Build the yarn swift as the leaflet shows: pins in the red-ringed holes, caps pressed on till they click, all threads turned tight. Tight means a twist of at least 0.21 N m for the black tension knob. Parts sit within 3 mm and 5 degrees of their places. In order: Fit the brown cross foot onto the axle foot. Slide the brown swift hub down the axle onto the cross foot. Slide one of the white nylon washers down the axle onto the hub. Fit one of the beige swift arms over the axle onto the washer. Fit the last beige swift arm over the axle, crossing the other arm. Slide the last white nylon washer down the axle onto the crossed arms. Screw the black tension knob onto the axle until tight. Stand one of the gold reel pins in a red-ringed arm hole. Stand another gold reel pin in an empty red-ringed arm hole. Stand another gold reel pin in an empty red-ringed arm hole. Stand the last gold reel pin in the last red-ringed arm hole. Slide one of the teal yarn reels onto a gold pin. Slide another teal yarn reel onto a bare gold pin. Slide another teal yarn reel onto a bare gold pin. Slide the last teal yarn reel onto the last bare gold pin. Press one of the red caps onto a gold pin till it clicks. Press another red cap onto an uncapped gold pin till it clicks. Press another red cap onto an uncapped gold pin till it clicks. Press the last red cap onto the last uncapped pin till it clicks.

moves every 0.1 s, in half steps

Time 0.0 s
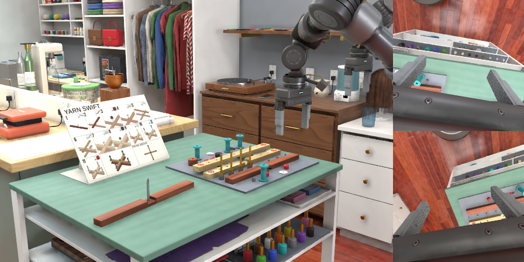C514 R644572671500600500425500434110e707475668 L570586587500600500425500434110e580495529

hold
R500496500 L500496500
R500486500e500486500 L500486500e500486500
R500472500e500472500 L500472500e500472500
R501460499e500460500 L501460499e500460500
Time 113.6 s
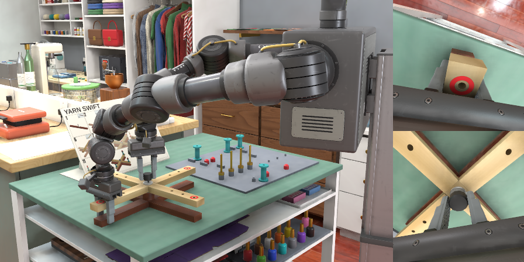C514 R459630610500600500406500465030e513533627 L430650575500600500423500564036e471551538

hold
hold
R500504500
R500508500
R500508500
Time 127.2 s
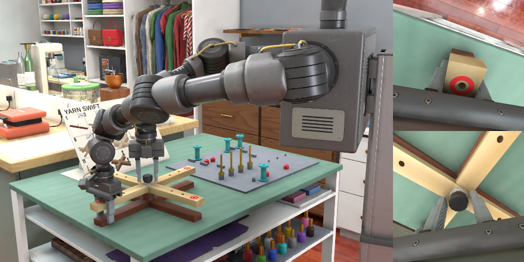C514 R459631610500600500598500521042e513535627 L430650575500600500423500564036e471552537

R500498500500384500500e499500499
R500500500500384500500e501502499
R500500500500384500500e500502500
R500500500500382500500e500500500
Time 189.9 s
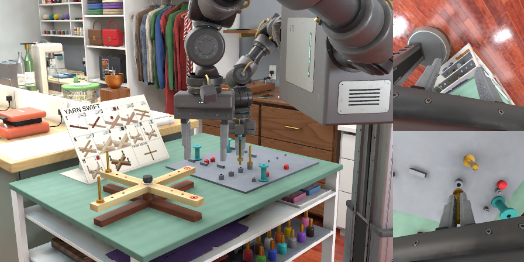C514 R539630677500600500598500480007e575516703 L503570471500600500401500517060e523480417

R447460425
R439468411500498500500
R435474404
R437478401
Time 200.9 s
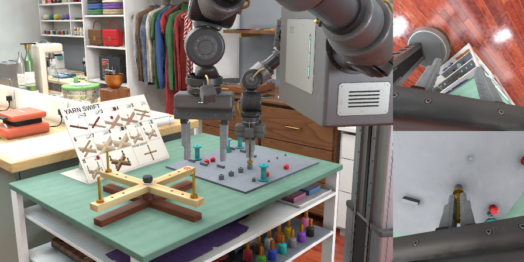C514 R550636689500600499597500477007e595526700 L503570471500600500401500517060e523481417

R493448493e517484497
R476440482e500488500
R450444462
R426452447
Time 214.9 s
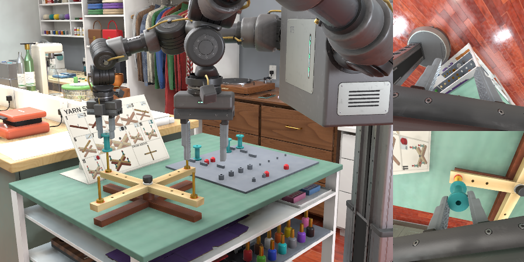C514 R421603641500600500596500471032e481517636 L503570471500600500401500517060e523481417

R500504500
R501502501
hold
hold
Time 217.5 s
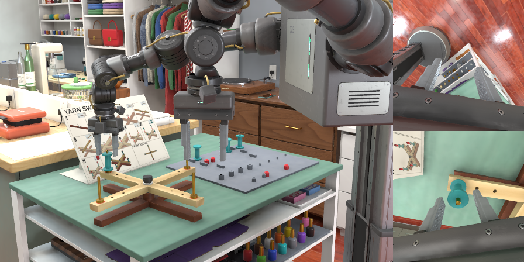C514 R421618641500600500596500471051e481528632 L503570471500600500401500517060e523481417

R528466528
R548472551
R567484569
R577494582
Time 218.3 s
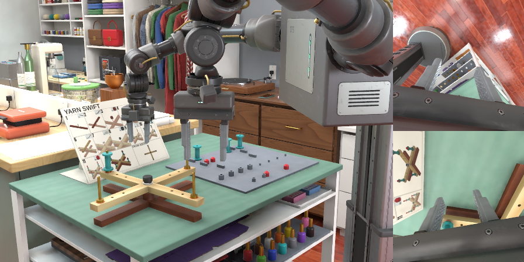C514 R448614668500600500596500471051e501518672 L503570471500600500401500517060e523481417

R578512583
R580514585
R580514585
R581516583500502500500
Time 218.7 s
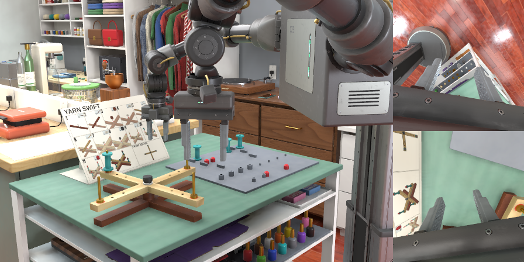C514 R464617685500600499595500470051e516519685 L503570471500600500401500517060e523481417

R578516580
R579518582
R577518582
R578522583
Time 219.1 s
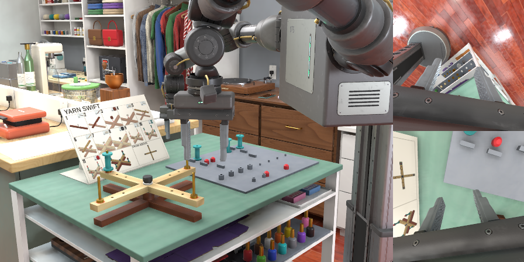C514 R480621702500600499595500469051e530520694 L503570471500600500401500517060e523481417

R579524582501502499500
R574526576
R570530572
R554530556
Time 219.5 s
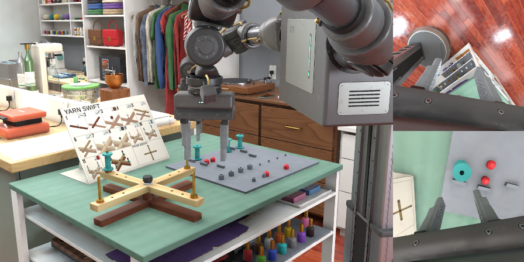C514 R494627717500600500595499468051e541522698 L503570471500600500401500517060e523481417

R541528544
R524524527
R514520514
R506514506
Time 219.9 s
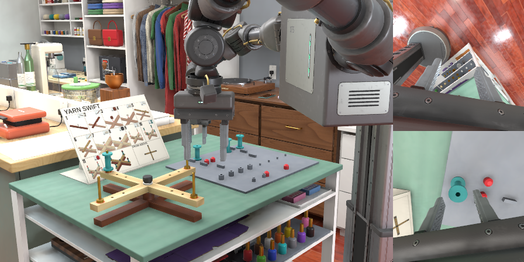C514 R499631722500600500595499469051e542524699 L503570471500600500401500517060e523481417

R501508501
hold
hold
hold
R500512500
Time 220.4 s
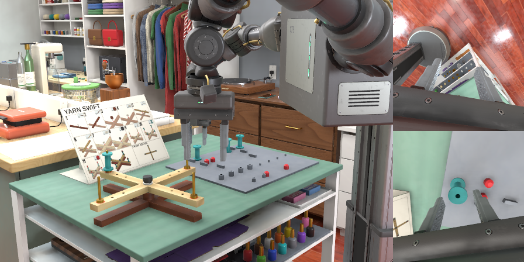C514 R499632722500600500595500469051e542524698 L503570471500600500401500517060e523481417

R499524501
R499528501
R499524501500500503500
R500514500
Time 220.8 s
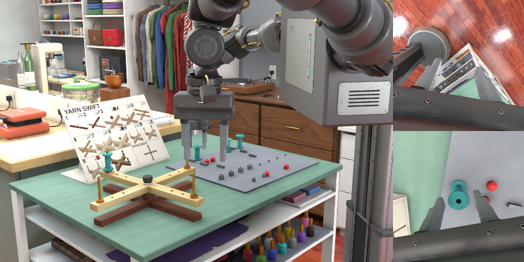C514 R499637722500600500595500469051e540526697 L503570471500600500401500517060e523481417

hold
hold
hold
hold
hold
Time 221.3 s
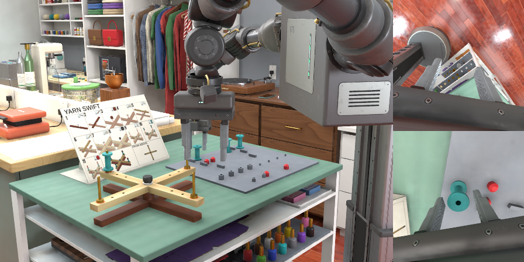C514 R499638722499600500595501469051e540527697 L503570471500600500401500517060e523481417

R500500500500500500460
R500500500500500500460
R501500499500500500460
hold
R500500500501500499463
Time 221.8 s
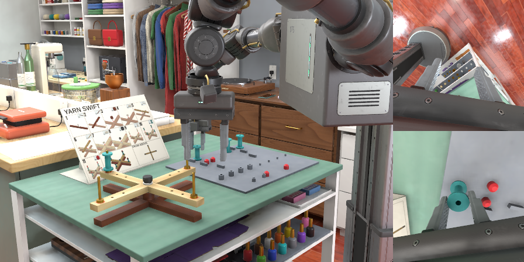C514 R499638722499600500595501469035e540527697 L503570471500600500401500517060e523481417

hold
R500498500500500500500
R500486500
R499472499
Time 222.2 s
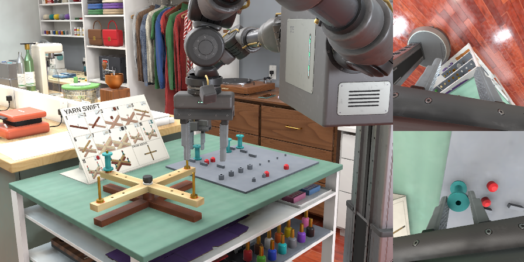C514 R499637722500600500595500469034e540526698 L503570471500600500401500517060e523481417

R496448493
R494432483
R481426456
R469434429
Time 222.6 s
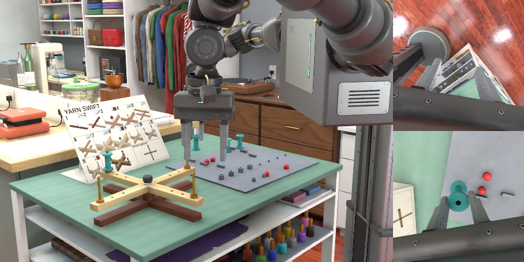C514 R497625719499600500595501468034e546521700 L503570471500600500401500517060e523481417

R457444410
R453454400
R452464398
R452470396e455488486
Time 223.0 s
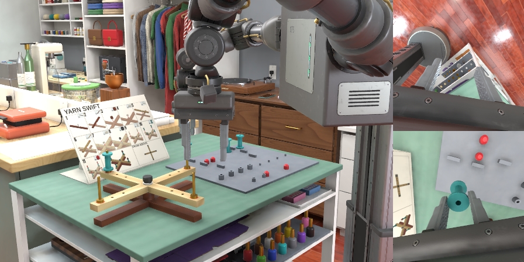C514 R488615699499600500595501469034e543519699 L503570471500600500401500517060e523481417

R453474397e446486483
R452474396
R453478394
R452480393
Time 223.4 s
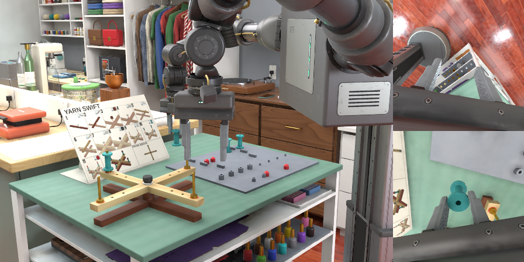C514 R478610678499600500595501469034e532517695 L503570471500600500401500517060e523481417

R452482396
R450482394
R452484396e425488448
R452486393e421478441
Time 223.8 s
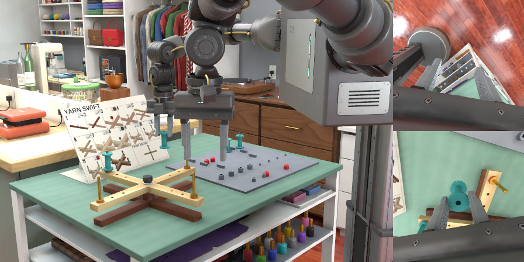C514 R468606657500600500595500468034e517516686 L503570471500600500401500517060e523480417

R452486393e421472432
R452486396
R452484396
R452486396
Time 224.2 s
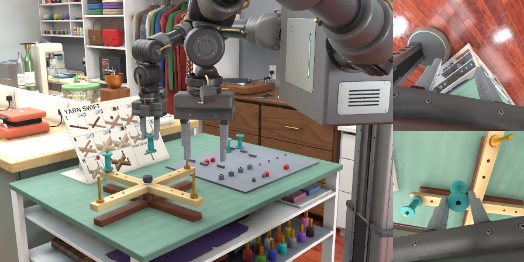C514 R459604638500600500595500469034e501512672 L503570471500600500401500517060e523480417

R452488396e435480413
R452488396e437478404
R450486394e446484407
R452488393e450496403
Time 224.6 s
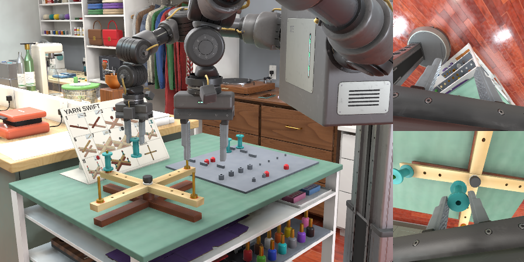C514 R449601617500600500595500469034e488509654 L503570471500600500401500517060e523481417

R452488393e454498396
R452490396e461498397
R452492396
R452492396
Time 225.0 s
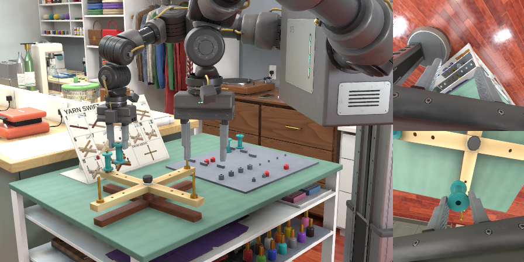C514 R438599593500600500595500469034e480508631 L503570471500600500401500517060e523481417

R454494398
R457496404
R463498421
R471502441
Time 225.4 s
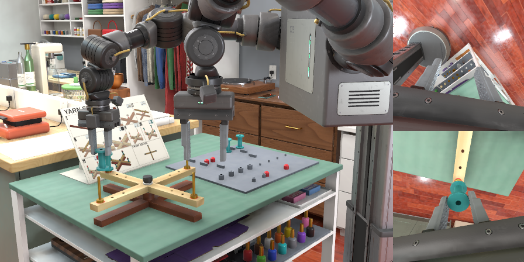C514 R429598574500600500595500469034e477511608 L503570471500600500401500517060e523481417

R480504460
R489506475
R493504487
R497504494
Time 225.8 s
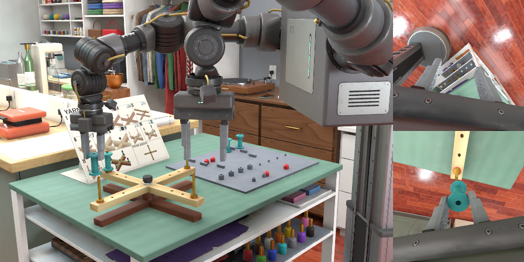C514 R426599568500600500595500469034e477513598 L503570471500600500401500517060e523481417

hold
hold
R501500501
hold
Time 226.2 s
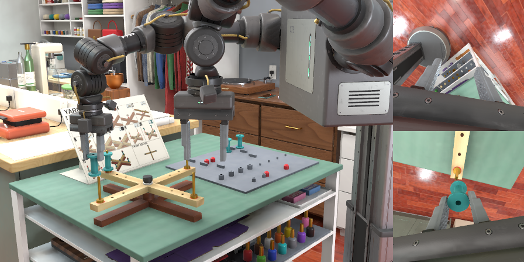C514 R426600568500600500595500469034e478513597 L503570471500600500401500517060e523481417

hold
R503502508
R506504520
R507508524
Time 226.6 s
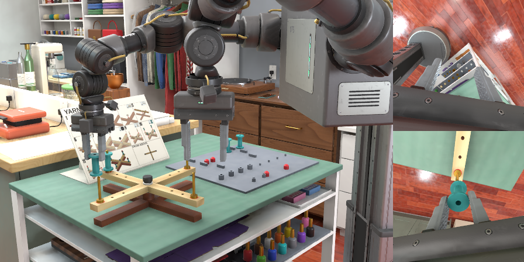C514 R427600570499600500595501469034e477513600 L503570471500600500401500517060e523481417

R506510523
R506514514
R501514507
R501512499
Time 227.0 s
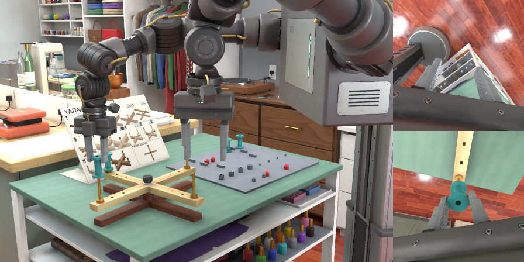C514 R427603573500600500595500469034e477514604 L503570471500600500401500517060e523481417

R500508497
R500504500
hold
hold
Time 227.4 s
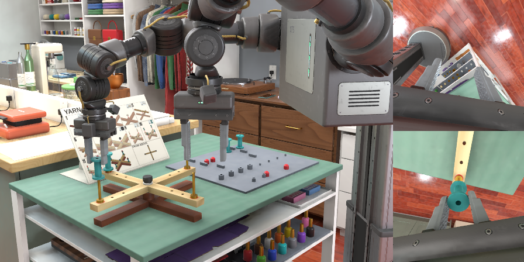C514 R427604572500600500595500469034e477515604 L503570471500600500401500517060e523481417

hold
hold
R501512499
R501526499
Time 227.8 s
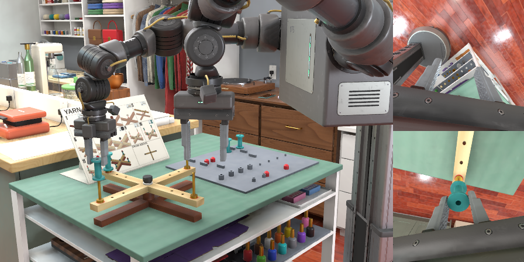C514 R427605572500600500595500469034e477516604 L503570471500600500401500517060e523481417

R500544500
R499556501
R500558500
R500552500500498500500
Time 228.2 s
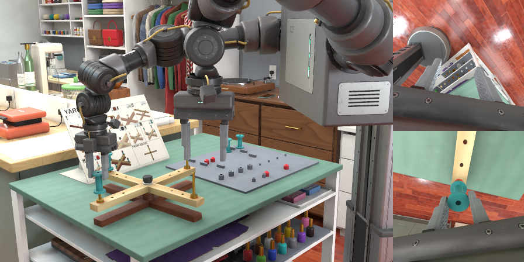C514 R427616572500600500595500469034e477523601 L503570471500600500401500517060e523481417

R500536500
R500524500500500500500
hold
R500504500
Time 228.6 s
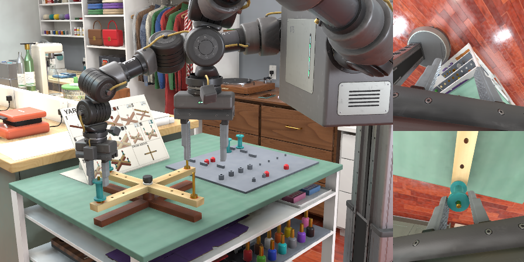C514 R427620572500600500595500469034e478527599 L503570471500600500401500517060e523481417

hold
hold
R500500500500500500516
hold
hold
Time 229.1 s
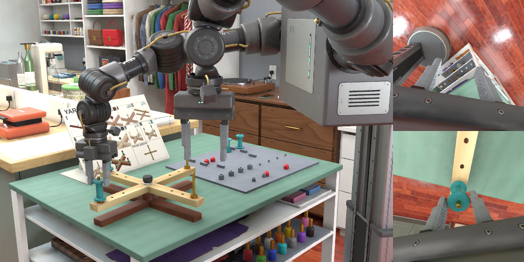C514 R427620572500600500595500469040e478527599 L503570471500600500401500517060e523481417

hold
R501494501
R501480501
R506468508
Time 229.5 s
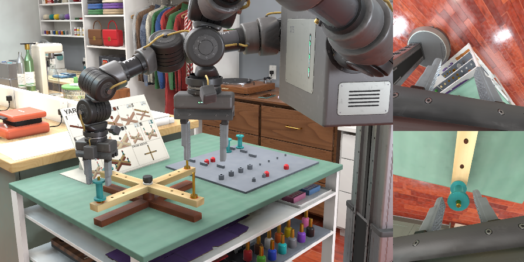C514 R427619572500600500595500469050e478526600 L503570471500600500401500517060e523481417

R516462527e492458557
R531466554500500500503
R547476580
R556488597499502499500
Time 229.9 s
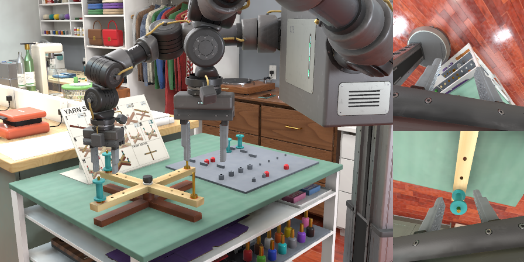C514 R433612581499600500595501469053e477518617 L503570470500600500401500517060e523481417

R561496606
R561500603
R563504602500502500500e536490614 Le500500500
R563506602
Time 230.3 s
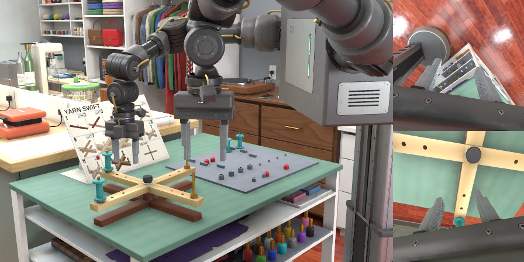C514 R444612600500600500595500468053e483516643 L503570471500600500401500517060e523481417

R561508603501502499500
R561510603
R560512604
R561512603499502499500
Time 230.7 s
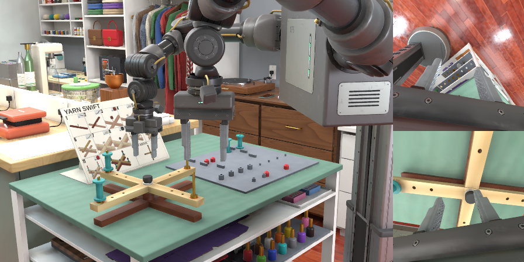C514 R458614623500600500594500467053e494516663 L503570471500600500401500517060e523481417

R561510603
R561510603500502500500e572498580 Le500500500
R563510602501502499500e575498572
R561510600e579500568
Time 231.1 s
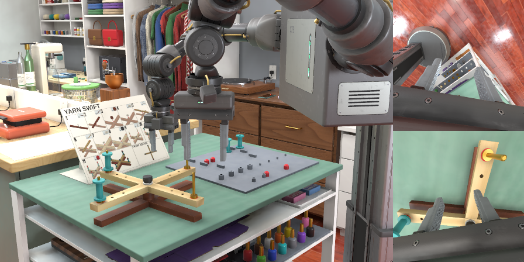C514 R469616642500600500594500466053e509517680 L503570471500600500401500517060e523481417

R561510603500502500500e587502566
R561512603500502500500
R561512603500502500500
R561512603
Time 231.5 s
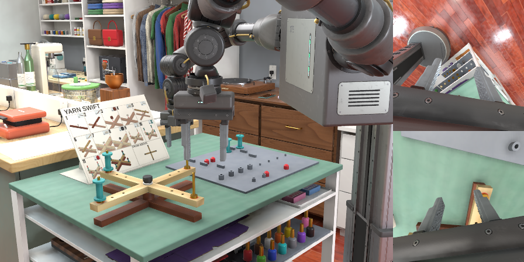C514 R482619665500600499594500465053e527518692 L503570471500600500401500517060e523481417

R561510603500502500500
R560510602
R560512602501502499500
R561512603501502499500
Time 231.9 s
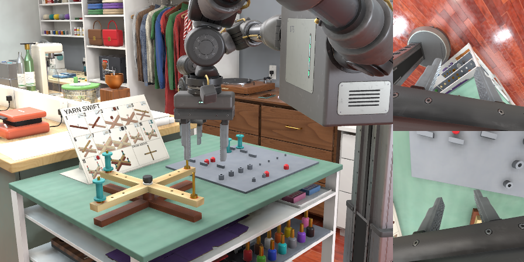C514 R495621686500600499593500464053e545519699 L503570471500600500401500517060e523481417

R561512603
R561512603501502501500
R560512602
R560512602500502500500
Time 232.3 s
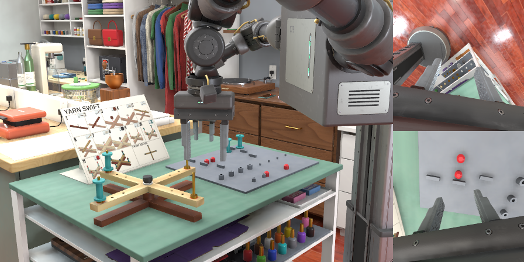C514 R506623704500600500593500463053e558520702 L503570471500600500401500517060e523481417

R560514602500502500500
R560514602
R561514603503502500500
R560516602
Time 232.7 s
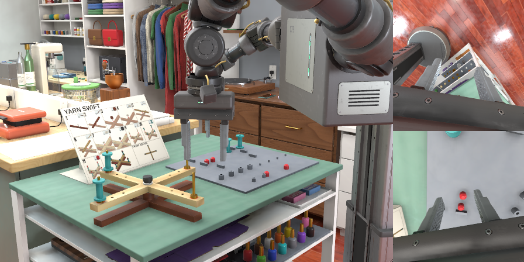C514 R519626727500600499592500462053e563520703 L503570471500600500401500517060e523481417

R558516597500502500500
R548516585500502500500
R538514569
R528514548
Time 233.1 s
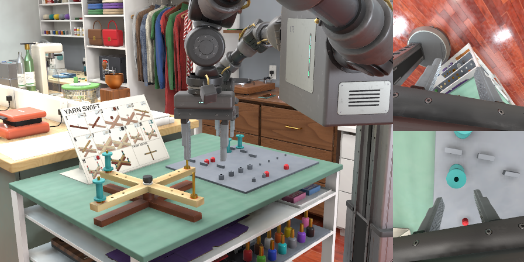C514 R530630745500600499592500461053e559522702 L503570471500600500401500517060e523481417

R520512531
R511510517
R506506508
hold
